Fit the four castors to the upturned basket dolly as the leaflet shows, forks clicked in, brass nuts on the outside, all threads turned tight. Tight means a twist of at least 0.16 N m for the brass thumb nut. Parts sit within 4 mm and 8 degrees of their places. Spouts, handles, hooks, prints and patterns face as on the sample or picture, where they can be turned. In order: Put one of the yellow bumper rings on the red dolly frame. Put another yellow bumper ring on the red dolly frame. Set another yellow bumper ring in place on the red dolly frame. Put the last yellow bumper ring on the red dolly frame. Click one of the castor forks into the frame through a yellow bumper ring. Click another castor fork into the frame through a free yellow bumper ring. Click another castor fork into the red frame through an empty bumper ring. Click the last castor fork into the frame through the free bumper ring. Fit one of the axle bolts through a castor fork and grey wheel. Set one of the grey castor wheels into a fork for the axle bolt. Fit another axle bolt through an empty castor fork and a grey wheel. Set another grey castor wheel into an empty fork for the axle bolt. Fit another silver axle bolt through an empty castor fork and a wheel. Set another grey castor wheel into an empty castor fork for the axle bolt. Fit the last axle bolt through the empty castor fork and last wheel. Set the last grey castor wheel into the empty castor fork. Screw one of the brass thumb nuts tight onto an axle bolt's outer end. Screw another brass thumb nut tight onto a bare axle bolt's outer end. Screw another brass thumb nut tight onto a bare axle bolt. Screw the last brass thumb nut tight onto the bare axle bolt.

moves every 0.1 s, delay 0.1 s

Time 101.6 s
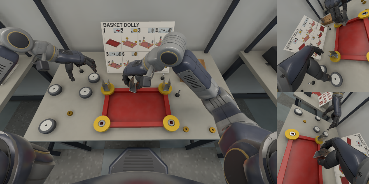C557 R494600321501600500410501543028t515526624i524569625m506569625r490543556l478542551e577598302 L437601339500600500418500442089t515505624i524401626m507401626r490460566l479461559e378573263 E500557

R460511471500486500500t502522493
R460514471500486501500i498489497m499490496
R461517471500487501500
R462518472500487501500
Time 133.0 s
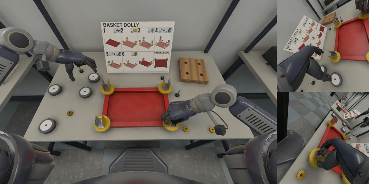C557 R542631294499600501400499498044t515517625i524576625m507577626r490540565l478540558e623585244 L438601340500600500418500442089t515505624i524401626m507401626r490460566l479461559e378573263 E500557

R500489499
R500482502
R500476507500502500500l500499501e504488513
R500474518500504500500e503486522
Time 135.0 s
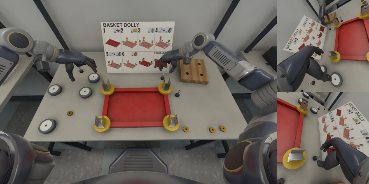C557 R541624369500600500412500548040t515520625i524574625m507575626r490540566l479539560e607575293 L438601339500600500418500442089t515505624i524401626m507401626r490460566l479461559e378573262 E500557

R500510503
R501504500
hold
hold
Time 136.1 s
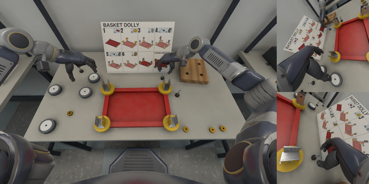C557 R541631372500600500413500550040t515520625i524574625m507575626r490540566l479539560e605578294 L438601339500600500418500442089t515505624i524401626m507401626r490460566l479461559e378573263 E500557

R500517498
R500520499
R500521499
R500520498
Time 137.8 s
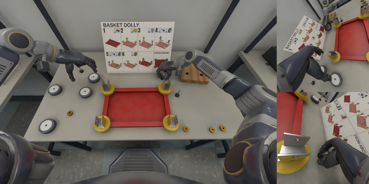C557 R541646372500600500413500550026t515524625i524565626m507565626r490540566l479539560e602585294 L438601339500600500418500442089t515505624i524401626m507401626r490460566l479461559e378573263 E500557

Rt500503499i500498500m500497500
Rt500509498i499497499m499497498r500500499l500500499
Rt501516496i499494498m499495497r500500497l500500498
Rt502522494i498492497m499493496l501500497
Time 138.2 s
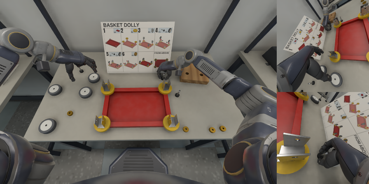C557 R541646372500600500413500550020t515526625i524561626m506561626r490540566l479539559e602586294 L438601339500600500418500442089t515505624i524401626m507401626r490460566l479461559e378573263 E500557

Rr500500497
Ri498491497m500492497r500500497l501500497
Rt501520494r500500497
Ri499490497r500500497l500500498
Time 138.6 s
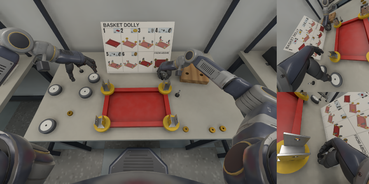C557 R541646372500600500413500550018t515528625i523562626m506561625r490540562l479539556e602586294 L438601339500600500418500442089t515505624i524401626m507401626r490460566l479461559e378573263 E500557

Rr500500497l500500498
Lt500495500i500504500m500504500
R500498499r500501497l500501498 L501498500499499499500t500488500i500512500m500511500
R500494499 L502497500497497498500t500488500m500511500
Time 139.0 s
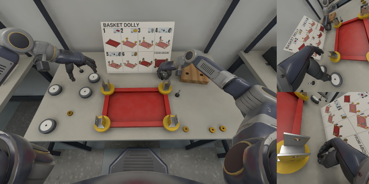C557 R541646372500600500413500550018t515528625i524561626m506561625r490540559l479539553e602586294 L438601339500600500418500442084t515502624i523404626m507403626r490460566l479461559e378573263 E500557

R500485499500501501500 L505495500495494497500t500489500i500511500m500512500
R501478499500501502500m500491496r499501499l500501499 L507492500493492496500t500488500i500511500m500512500
R501471498499501505500 L509490500490490495500t500489500i500511500m500512500
R502467498498502509500e506493498 L510490500488489494500t500496500i500502500m500502500
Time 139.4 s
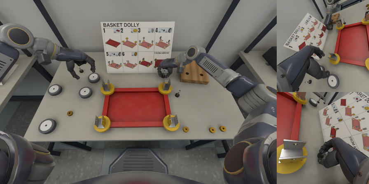C557 R541639371498600500414498551018t515528625i524562626m506561626r490541557l479540552e603584293 L440599339506599491424498434053t515487625i523419626m506419626r490460566l479461559e379572265 E500557

R503464498497503513500r500501499l500501499e506496496 L510490500488488493500t502480496i499509498m500510497r500500498l500499498
R503464498496503516500e505501494 L510489501488488493500t500498500i500503500m500503500r500500501l501500500
R503464498496503517500e504503494 L510489501488488493500t500495499i500504499m500504499r500500501
R503464498496504518500e503505494 L509490500488488493500t499507501i501499500m500499501r500500501l500500501
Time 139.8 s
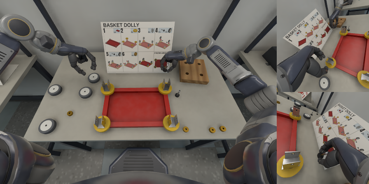C557 R541623371478597496418484555018t515528625i524561626m507561625r490542556l478542551e606582291 L445594340519595475437492423034t515476623i523426625m506427625r490460565l479461559e379568269 E500557

R503464498496504518500e503504494 L509490500488488493500
R503464498496504517500 L510490500488488493500t500503501i500499501
R502464498496504517500 L510490500489488494500i500500501
R501466497496504518500 L510491500489488494500e502494506
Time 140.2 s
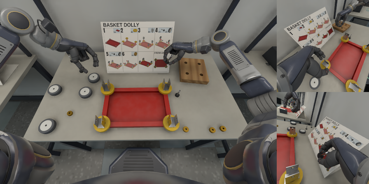C557 R542607370453588493428466561018t515528625i524561626m507561625r490542556l478542551e608584288 L450590340534586463451483415040t515481624i524425625m507426625r490460566l478461559e380566272 E500557

R498470495496504518500 L510493500488488493500e501494504
R494475491496503518500 L511496499488488493500e501498503
R488484486496503518500t503519494r500501499 L512498499488488493500
R481491482497504517500 L513499499488488493500
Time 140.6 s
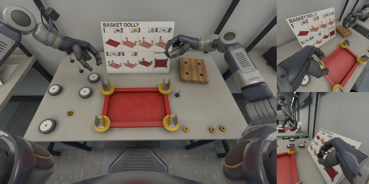C557 R539594368430571491443453567018t514528625i524562626m507561625r490542556l478542551e608588285 L455587340550575456465471411040t515481625i524426626m507426625r490460566l478461559e381564274 E500557

R476498479497504517500e493530479 L514501499488488493500
R474501477496504518500 L514501499488488493500
R473502476496504518500 L514501499488488493500
R472502476496504518500 L514501499488488493500
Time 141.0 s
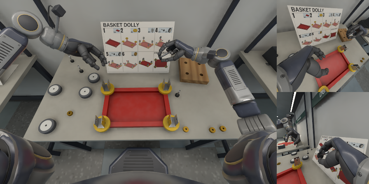C557 R528593359414550492461444573018t514528624i524562626m507561625r490543556l478542551e605602275 L462587340565560454477458412040t515481625i524426626m507426625r490460566l478461559e381566275 E500557

R472503476496503517500 L514501499488488493500
R472503476496503517500t504519495i498489496e473531473 L514501498488488494500
R471503476496504518500e469529471 L514502498489488494500e500500499
R472502476497504517500e463528470 L513502498489488493500
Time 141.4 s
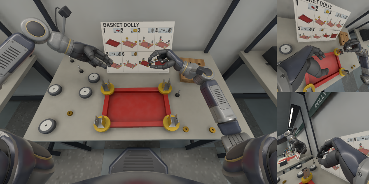C557 R515593349403525495481441578018t515528625i524562626m507560625r490543556l478542551e594617263 L468587340579545458488444418040t515481625i524426626m507426625r490460566l478461559e382568275 E500557

R475502478497503515500e462524472 L513502498488488493500
R479502482497502513500 L514503498488488493500
R486501488498502509500 L514505498488488494500
R492500492499501505500 L514506498488487494500
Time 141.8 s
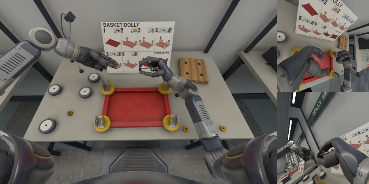C557 R506593342400505499496442581018t516528625i524561626m507560625r490543556l478542551e578627251 L474587340588531465495432427040t515481625i524426626m507426625r490460566l478461559e382569275 E500557

R497500495 L514507498488488493500
L514507498488488493500
L514507497488488493500
L514506497488488494500e500499500
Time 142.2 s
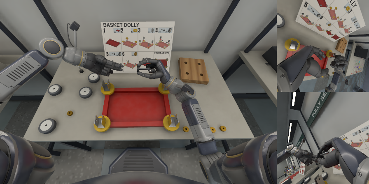C557 R503593340400500500500443582018t516528625i524561626m507560625r490543556l478542551e573629247 L481590340597515480500419442040t515481625i524426626m507426625r490460566l478461559e382572273 E500557

L515506497489488494500
Rt502520494m499493497 L516505497490489494500
L516504497491491495500
L515503498493493496500
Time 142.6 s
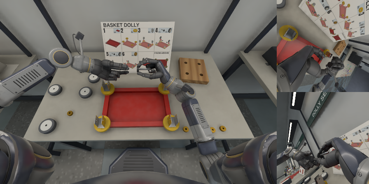C557 R503593340400501500500443582018t516528625i524561626m506560625r490543556l478542551e574629248 L488593340600503496501410456040t515481625i524426626m507426625r490460566l478461559e382572273 E500557

L512502498
L508501499499499500500
L504500499
L502499499500500500500
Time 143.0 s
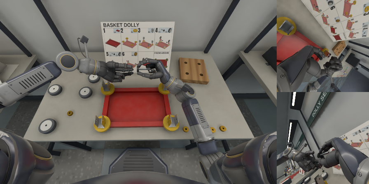C557 R503593340400501500500443582018t515528625i524561626m506560625r490543556l478542551e574629247 L492594340600501500501408461040t515481625i524426626m507426625r490460566l478461559e383572276 E500557

hold
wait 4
L504499499500500499500
L509499498
L513499498500500499500
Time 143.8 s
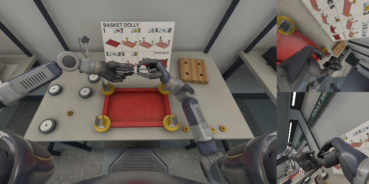C557 R503593340400501500499443582018t515528625i524561626m506560625r490543556l478542551e574629248 L493593340600500500500408461040t515481625i524426626m507426625r490460566l478461559e383572277 E500557

L514499498e505495511
L511499499e504496509
L507500499e503498506
L504499499e501499503
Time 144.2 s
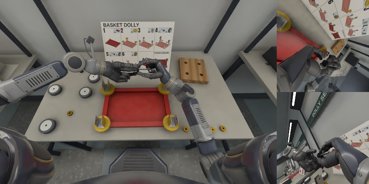C557 R503593340400501500500443582018t515528625i524561626m506560625r490543556l478542551e573629247 L498593339600499500499408461040t515481625i524426626m507426625r490460566l478461559e385570280 E500557

Le500500501
hold
Lt500495500i500505500m500504500
Li500506500m500505500
Lt500495500i500506500m500505500
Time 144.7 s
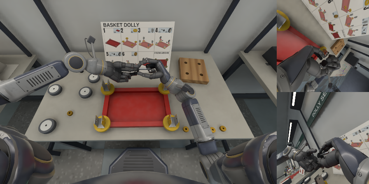C557 R503593340400501500500443582018t515528625i524561626m506560625r490543556l478542551e574629247 L499593339600499500499408461038t515480625i524427626m506427625r490460566l478461559e385570281 E500557

Rt502519494i497488496m500494498 Lt500495500i500506500m500505500
Lt500496500i500506500m500505500
Lt500496500i500506500m500505500
Lt500495500i500506500m500505500
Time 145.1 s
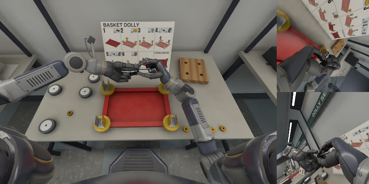C557 R503593340400501500499443582018t515528625i524562626m506560625r490543556l478542551e574629247 L499593339600499500499408461024t515473625i524435626m506433625r490460566l478461559e385570281 E500557

Lt500498500i500501499m500505500
Lt500495498i499504498m500502499
Lt501487496i499508497m499505497r500500497l501500498
Lt502479493i498512497m499508496
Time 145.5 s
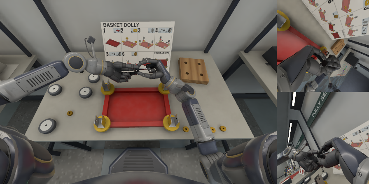C557 R503593340400501500500442582018t515528625i524562626m506560626r490543556l478542551e574629247 L499593339600499500499408461021t515472625i524436625m507436626r490460566l478461559e385570281 E500557

Lt502479493i498512497m499509496r500500497l501499497
Lm500509496r500500497
Li498512496l501500498
Lr500500497l500500498
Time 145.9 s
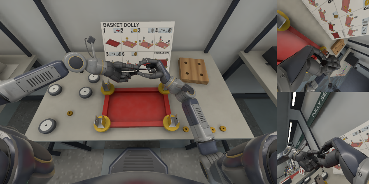C557 R503593340400501500500443582018t515528625i524562626m506560626r490543556l478542551e574629247 L499593339600499500499408461018t515470624i524437626m506437625r490460562l479460556e385570281 E500557

Ll500500498
Lr500499497l500500498
Rt501514496i499491497m500495498
Rt500505499i500497499m500498499 Lr500499497l500499498
Rt500499500i500501500m500501500
Rt500498500i499502500m500502500
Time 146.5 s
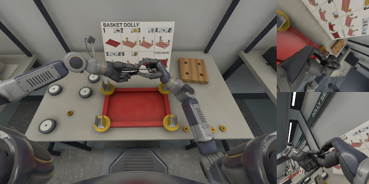C557 R503593340400501500500443582019t515527625i524562626m506561626r490543556l478542551e574629247 L499593339600499500499408461018t515470624i524437626m506437625r490459558l478459553e385570281 E500557

Rt500497500i499503500m500504500 Lr500499499l500499499
Rt500496500i500504500m500504500
Rt500494500i500508500m500510500r500498504l500499504
Rt500497500i500506500m500507500r500499503l500499503
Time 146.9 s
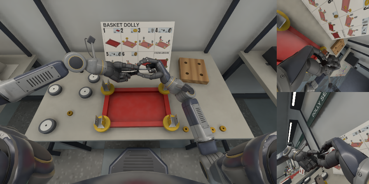C557 R503593340400501500500443582027t515523625i523566626m506565626r490543556l478542551e574629247 L499593339600499500499408461018t515470624i524438626m506437625r490458556l478458551e385570281 E500557

Rt500499500r500498507l501498506
Rt500501500r500499504l500500503
Rl500500503
Rr500500502l500500502
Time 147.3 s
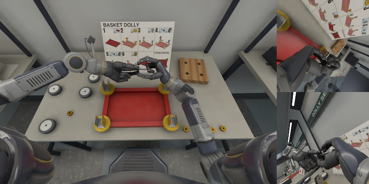C557 R503593340400501500499443582035t515522625i523571626m506571626r490540562l478540557e574629247 L499593339600499500499408461018t515470624i524438626m506437625r490458556l478458551e385570281 E500557

Rr500500502
Rr500500502
Rr500500502l501500501
R501499499r500500502
R507499499
R514499499l500499501
R525499499
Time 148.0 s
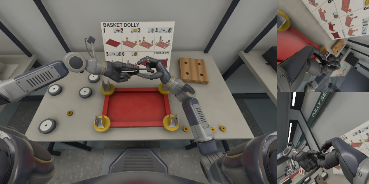C557 R504593340400501500499443582034t515522625i523571626m506571626r490540566l479540559e574629247 L499593339600499500499408461018t515470624i524438626m506437625r490458556l478458551e385570281 E500557

R534498498e508498495
R536492498e513496498
R530486498e516495501
R518482499e515495503
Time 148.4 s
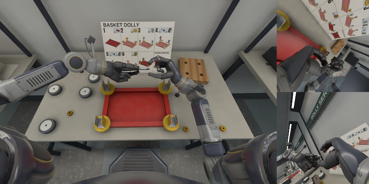C557 R515592340400501500500443582034t515522625i523571626m506571626r490540566l478539560e577628245 L499593339600499500499408461018t515470624i524438626m506437625r490458556l478458551e385570281 E500557

R507483499e511495504
R501489499e506497503
Re502500501
hold
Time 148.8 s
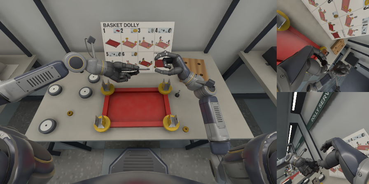C557 R522586340400501500499443582034t515522625i523571626m506571626r490540566l478539560e581626247 L499593339600499500499408461018t515470624i524438626m506437625r490458556l478458551e385570281 E500557

hold
B500501500
B499510500
B498524500
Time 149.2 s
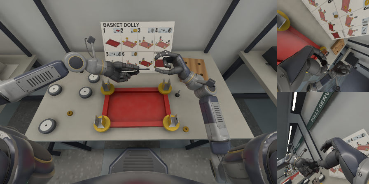C557 R522585340400501500500443582034t515522625i523571626m506571626r490540566l478539560e581626247 L499593339600499500499408461018t515470624i524438626m506437625r490458556l478458551e385570281 E500557

R496499498500500500500 B498537500
B497541500
L495500499500500499500 B497534500
R502500499 B499518500
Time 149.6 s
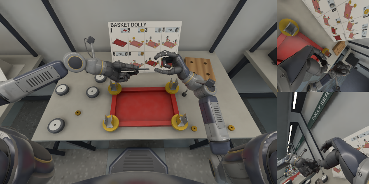C557 R521585340400500500500443582034t515522625i523571626m506571626r490540566l478539560e581627247 L498593339600499500499408461018t515470624i524438626m506437625r490458556l478458551e385570281 E500557

hold
hold
hold
hold
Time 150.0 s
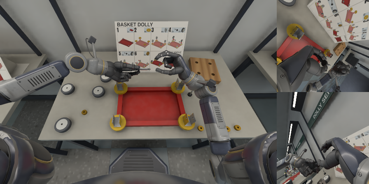C557 R523586340400500500500443582034t515522625i523571626m506571626r490540566l478539560e581627247 L500593339600499500499408461018t515470624i524438626m506437625r490458556l478458551e385570282 E500557

hold
hold
hold
hold
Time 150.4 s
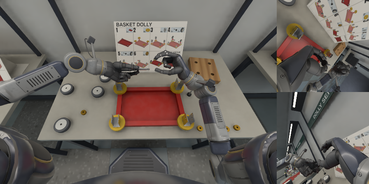C557 R522585340400500500500443582034t515522625i523571626m506571626r490540566l478539560e582627247 L499593339600498500499408461018t515470624i524438626m506437625r490458556l478458551e386570281 E500557

hold
R498499495501500498500m500501500 L497496498502501501500
R493499491502500496500t500492500i500509500m500509500 L491493498504502502500
R488498485503500493500t500483500i500517500m500517500 L484487498506504504500
